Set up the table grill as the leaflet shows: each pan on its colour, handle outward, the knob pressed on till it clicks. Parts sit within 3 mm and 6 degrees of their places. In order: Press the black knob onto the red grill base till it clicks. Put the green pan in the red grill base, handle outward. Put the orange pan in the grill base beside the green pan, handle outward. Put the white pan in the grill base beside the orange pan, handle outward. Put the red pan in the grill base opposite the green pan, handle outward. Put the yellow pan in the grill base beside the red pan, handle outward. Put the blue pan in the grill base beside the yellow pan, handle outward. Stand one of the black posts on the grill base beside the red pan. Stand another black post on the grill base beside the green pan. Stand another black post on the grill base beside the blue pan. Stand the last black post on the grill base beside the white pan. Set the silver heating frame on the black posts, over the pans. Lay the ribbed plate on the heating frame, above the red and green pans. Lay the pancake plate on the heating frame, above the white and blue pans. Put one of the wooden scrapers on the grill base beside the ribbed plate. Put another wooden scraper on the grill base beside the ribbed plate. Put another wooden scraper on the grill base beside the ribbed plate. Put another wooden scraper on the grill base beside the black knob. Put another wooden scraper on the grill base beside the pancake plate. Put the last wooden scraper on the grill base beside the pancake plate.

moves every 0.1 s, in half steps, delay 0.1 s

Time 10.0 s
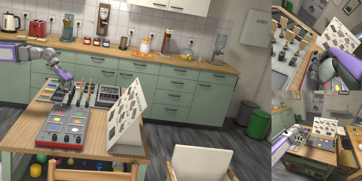C520 R417655612500600501599500489024t516528622i523567623m506566622r492529564l483531556e364608611

R499498392497518500500
R500500391497518500500
R499500392497520500500
R499500389500520500500
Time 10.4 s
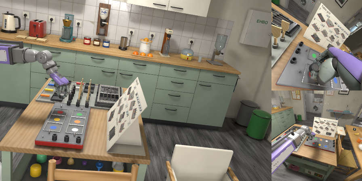C520 R417655588500600501597500476024t516528622i523567623m506566622r492529564l483531556e365608596

R499500392500520500500
R499498392497518500500t501522491
R499498392497518500500
R500500391497520500500
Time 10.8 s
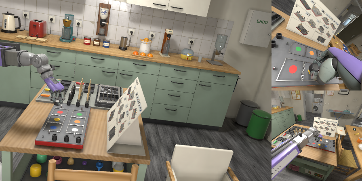C520 R417655565500600501593500462024t516528622i523567623m506566622r492529564l483531556e366608579

R500500391499520498500
R500502391499520498500
R500506391498520501500
R499510392498518501500
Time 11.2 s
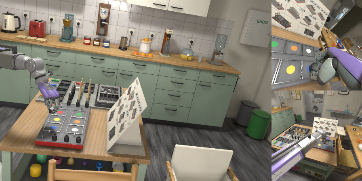C520 R417655541501600501586500449024t515528621i523568623m506566623r492529564l483531556e369608563

R499516395497518500500
R499530405499516498500
R500542421499514498500
R499544448497510500500
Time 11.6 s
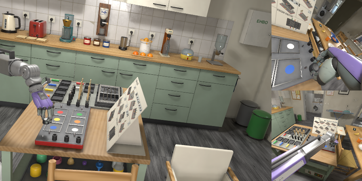C520 R417660519500600501579501439024t515528621i523568623m506566623r492529564l483531556e372611546

R499540480
R500522497
hold
hold
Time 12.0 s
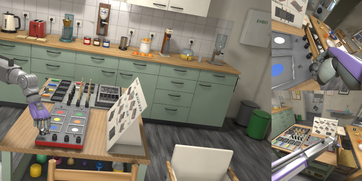C520 R417668512500600500576500435024t515528621i523568623m506566623r492529564l483531556e373618541

hold
hold
R500500503
R500500506
hold
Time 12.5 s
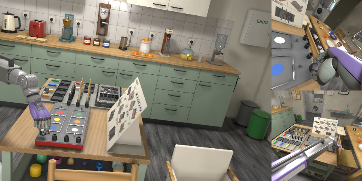C520 R417668512500600500576500435024t515528621i523568623m506566623r492529564l483531556e373618541

hold
hold
R498500501499500498500
R496502501498500494500
R496506501496500493500
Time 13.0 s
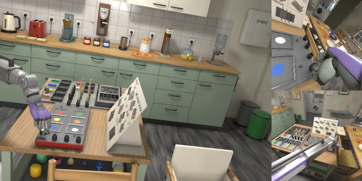C520 R417668513501600500576499435024t515528621i523568623m506566623r492529564l483531556e373618542

R497508503496500495500t502521493
R498510501
R500512500
R500512500
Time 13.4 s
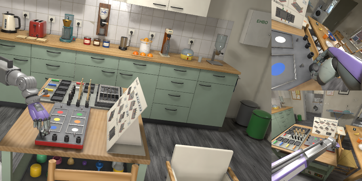C520 R417670513504600497576495435024t515528621i523567623m506566623r492529564l483531556e371621543

R498510501
R498510501
R498510501
R498510501
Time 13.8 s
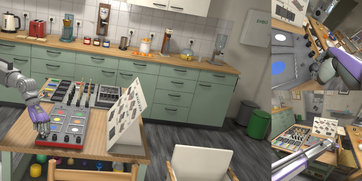C520 R417673512504600497576495435024t515528622i523567623m506566623r492529564l483531556e371623543

R498512501
R498516501
R501520502
R501524502
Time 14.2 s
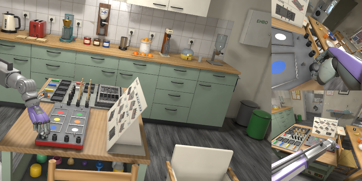C520 R417673512504600497576495435024t515528621i524568623m506567623r492529564l483531556e371624543

R500522503
R500500500500500500500t503521492
R501500502
hold
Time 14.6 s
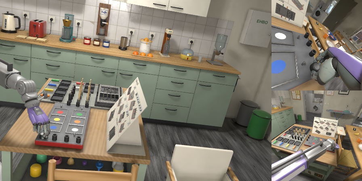C520 R417674512505600497576495435023t515529621i523568623m506566622r492529564l483531556e370625543

hold
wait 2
R500498503501500502500
R500496503
R500494503
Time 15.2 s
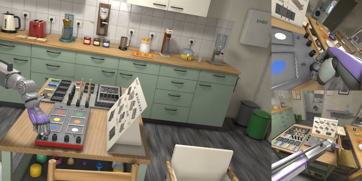C520 R417674512504600497576495435023t515529621i523568623m506566622r492529564l483531556e370625543

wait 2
R500496503t501512496i499495499m500495498
R500498503t500501500i500501500m500500499r500500499
Rt500499500m500501500r500500499
Rr499500500
R500496503t500499500i500501500m500501500r499500500
R500490503r500500499
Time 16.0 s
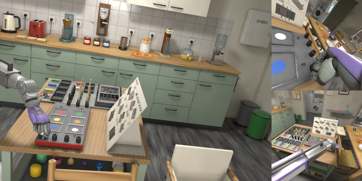C520 R417674512504600497576495435027t514527621i524570623m506568623r492529564l483531557e371624543

R500470503t501495500i500505500m500505500r500500501l500500501
R498450501t501490500i500508500m500509500r500500503l500500502
R497446500t501492500i500506500m501508500r499501509l499500508
R499452498l500499508
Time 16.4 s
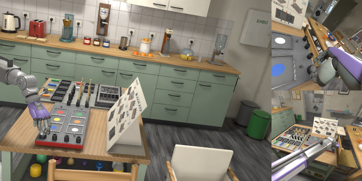C520 R417667513504600497576495435040t515520622i524576623m506575623r492529567l483531558e371620543

R500470500t500499500m501501500r499501506l500501509
Rr500501503
Rr500501503l500502504
Rr500501503l500502504
Rl500501502
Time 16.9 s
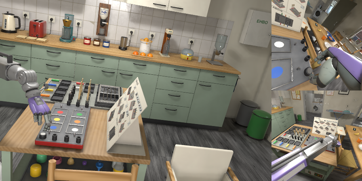C520 R417662513504600497576495435045t515518622i524577623m507578623r492531576l482532568e371614543

Rl500501502
hold
hold
Rl500500501
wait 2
B500497500
B499489500
R499500498 B498478500
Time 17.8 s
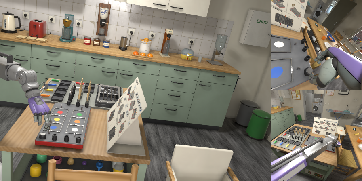C520 R417662512504600497576495435045t515518622i524577623m507577623r491531578l482532570e371614542

B496466500
B495455500
B495446500
B495440500
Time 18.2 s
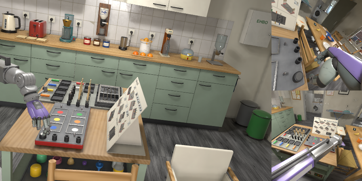C520 R420662499504600497576495435045t515518622i524577623m507577623r491531578l482532570e374614529

B494437500
B493435500
B493435500
B494438500
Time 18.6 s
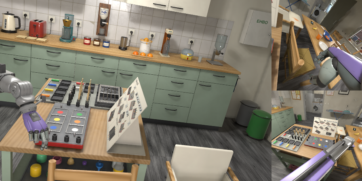C520 R427662473504600497576495435045t515518622i524577623m507577623r491531578l482532570e380614503

B495444500
B495452500
B496461500
B497472500
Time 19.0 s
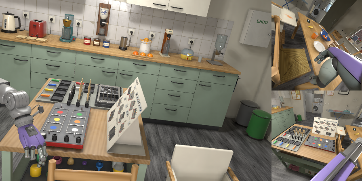C520 R432662449504600498576495435045t515518622i524577623m507577623r491531578l482532570e386614480

R500498503 B499484500
hold
hold
hold
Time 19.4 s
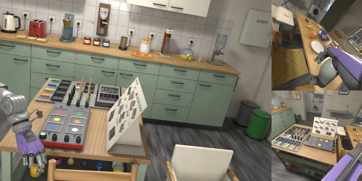C520 R434662442504600498576495435045t515518622i524577623m507577623r491531578l482532570e388614472

hold
hold
hold
R497492524500488500500t500501500i500499500m500499500
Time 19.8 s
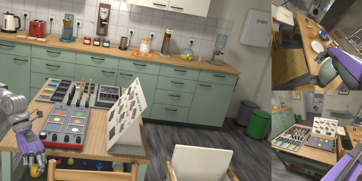C520 R434662442504600497576495435045t515518622i524577623m507577623r491531578l482532570e388614472

R495486549500476500500t500504500i500495500m500495500
R491488577500462500500
R489492600501450502500t500504500i500496500m500495500
R488496611501444502500t500503500i500496500m500496500
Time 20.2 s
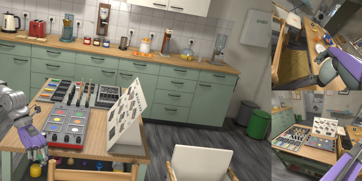C520 R433660451504600498586495448038t515520622i524573623m507574623r491531578l482532570e384613477

R489500616501444502500t500503500
R490502613501446502500t500503500
R491502614503446500500t500505499i500498500m500497499r500500499
R489502616503446500500t500500501i501500500m499500500
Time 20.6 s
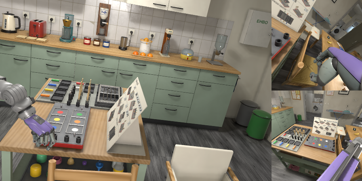C520 R431660475503600499599496486031t515524622i524570623m507570623r491531578l482532570e379613488

R489502616501448502500t500501500i500499500m500499500
R488502614503450503500i500501500m500501500
R488504614503452503500m500501500
R489504616503454500500
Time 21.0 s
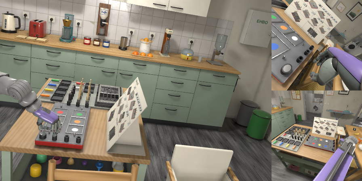C520 R429661499503600500597497524028t515525622i524569623m506569623r491531578l482532570e379613499

R488502617503456500500
R487502615501456502500
R487504613501458502500
R485504614501460502500
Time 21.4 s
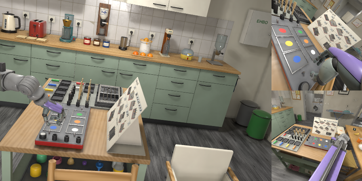C520 R426661524502600500584498554029t515526622i524570623m506570623r491531578l482532570e380614513

R484502615501462502500
R482502614501464502500
R483504611501466502500
R481504612501466502500
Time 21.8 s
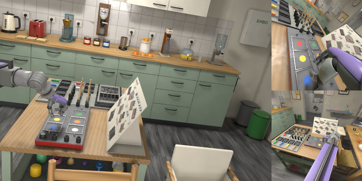C520 R423662548501600500566499575029t515526622i524570623m506570623r491531578l482532570e382614528

R481502612501468502500
R478502612501470502500
R478504612503472500500
R477504610503474500500
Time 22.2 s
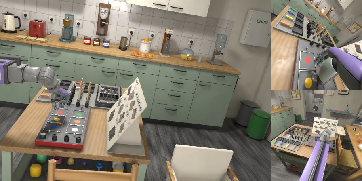C520 R419663572500600500546500589029t515526622i524570623m506570623r491531578l482532570e384614545

R477502610501476502500
R475502612501478502500
R474502613500478500500
R473502609502480499500
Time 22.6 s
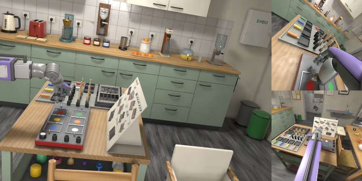C520 R414664596500600500529500596029t515526622i524570623m506570623r491531578l482532570e384615564

R471502610503482500500
R470502609501484502500
R470502611501484502500
R469502610503484500500
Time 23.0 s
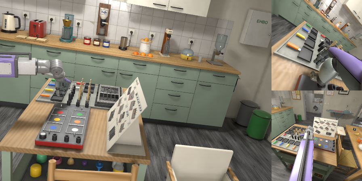C520 R407665620500600500516500599029t515526622i524570623m506570623r491531578l482532570e383616583

R469502610502486499500
R467502608502488499500
R466502610501490502500
R466502607501492502500
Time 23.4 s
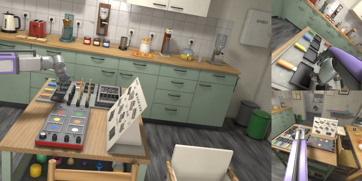C520 R401665644501600500505500600029t515526622i524570623m506570623r491531578l482532570e381616603

R466502610503492500500
R466502607503492500500
R465502605502494499500
R465502605502496499500
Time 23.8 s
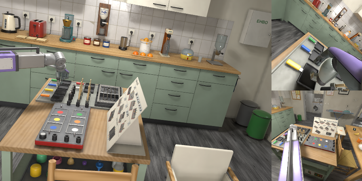C520 R393666667500600500498500600029t515526622i524570623m506570623r491531578l482532570e378617624

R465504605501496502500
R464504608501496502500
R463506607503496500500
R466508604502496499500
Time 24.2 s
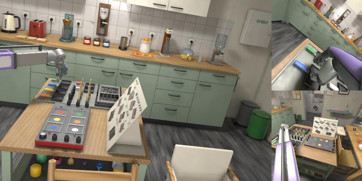C520 R386667690500600499495501600029t515526622i524570623m506570623r491531578l482532570e374617644

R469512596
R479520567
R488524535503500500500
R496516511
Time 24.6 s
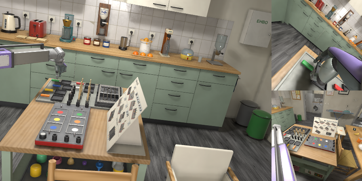C520 R379670710500600499493501600029t515526622i524570623m506570623r491531578l482532570e369620662

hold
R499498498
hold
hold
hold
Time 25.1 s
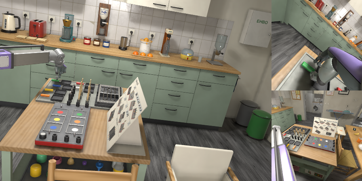C520 R379673711500600500493500600029t515526622i524570623m506570623r491531578l482532570e369622664

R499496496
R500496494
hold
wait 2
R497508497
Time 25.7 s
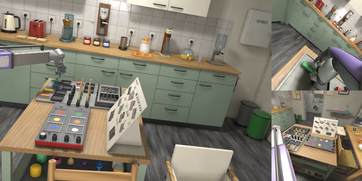C520 R379673711500600500493500600029t515526622i524570623m506570623r491531578l482532570e369622663

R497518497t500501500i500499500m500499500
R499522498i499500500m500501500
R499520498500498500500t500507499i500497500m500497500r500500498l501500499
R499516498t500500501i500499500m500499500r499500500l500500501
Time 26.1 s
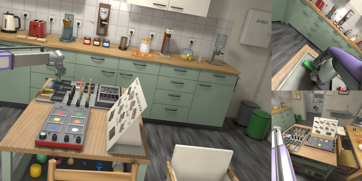C520 R378676711500600500493500600028t515526622i524569623m506570622r491531578l482532570e369625663

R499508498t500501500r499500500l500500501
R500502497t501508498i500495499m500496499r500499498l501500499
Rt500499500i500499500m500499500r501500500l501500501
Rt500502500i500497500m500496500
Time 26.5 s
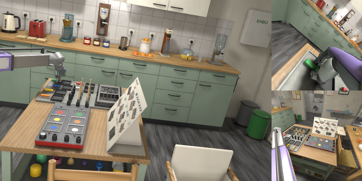C520 R378679711500600500492500600023t515530621i524567623m506568622r491531578l482532570e369627663

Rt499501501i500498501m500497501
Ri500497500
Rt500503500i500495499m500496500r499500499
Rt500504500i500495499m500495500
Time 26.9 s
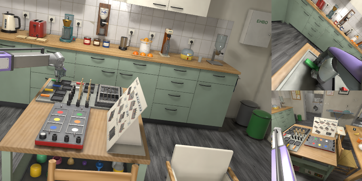C520 R379679711500600500492500600016t515533622i524564623m506564623r492531579l482532571e369627663

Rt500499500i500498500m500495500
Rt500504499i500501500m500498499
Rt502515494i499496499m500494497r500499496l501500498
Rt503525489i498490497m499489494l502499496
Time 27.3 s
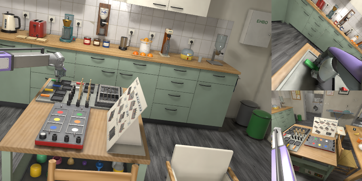C520 R378679711500600500492500600014t515532622i524562623m506561623r491531578l482532571e369627663

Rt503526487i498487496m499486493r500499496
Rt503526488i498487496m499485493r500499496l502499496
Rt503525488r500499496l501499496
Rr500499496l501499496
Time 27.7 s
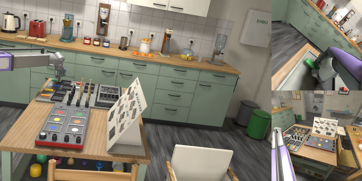C520 R379679711500600500492500600010t515536621i523561622m506561623r491530575l483531566e369627663

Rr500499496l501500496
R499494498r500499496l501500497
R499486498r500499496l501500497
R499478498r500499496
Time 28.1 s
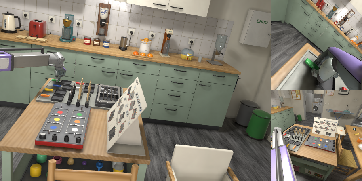C520 R379679711500600500492500600010t515536621i523561622m506561623r491529570l483530561e369627663

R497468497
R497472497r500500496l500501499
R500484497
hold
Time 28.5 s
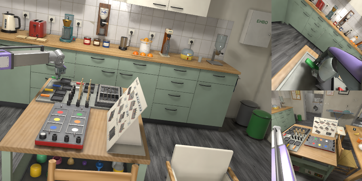C520 R378674711500600500492500600010t515536621i523561622m506561623r492528567l483530558e369623663

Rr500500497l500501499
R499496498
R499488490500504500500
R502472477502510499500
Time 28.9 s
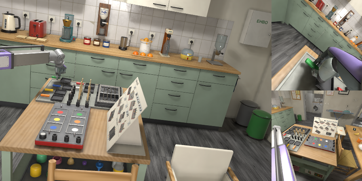C520 R378673711500600500492500600010t515536621i523561622m506561623r492528565l483531556e369623663

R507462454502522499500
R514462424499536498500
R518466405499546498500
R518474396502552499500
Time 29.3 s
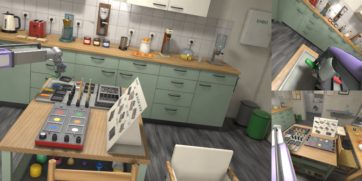C520 R380667702500600500508500600010t515536621i523561622m506561623r492528564l483531556e366617654

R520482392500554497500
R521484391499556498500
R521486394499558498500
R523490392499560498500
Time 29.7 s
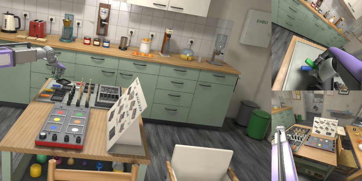C520 R385663680501600501546499589010t515536621i523561622m506561623r492528564l483531556e358614634

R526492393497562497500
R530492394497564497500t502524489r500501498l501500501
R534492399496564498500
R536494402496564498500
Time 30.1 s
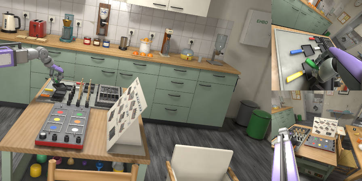C520 R390661657501600500580499560010t515536621i523561622m506561623r492529564l483531556e352613619

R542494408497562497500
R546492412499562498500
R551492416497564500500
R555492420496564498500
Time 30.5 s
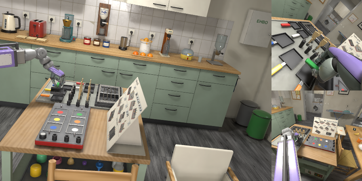C520 R399660638501600499598499518010t515536621i523561622m506561623r492529564l483531556e353612612

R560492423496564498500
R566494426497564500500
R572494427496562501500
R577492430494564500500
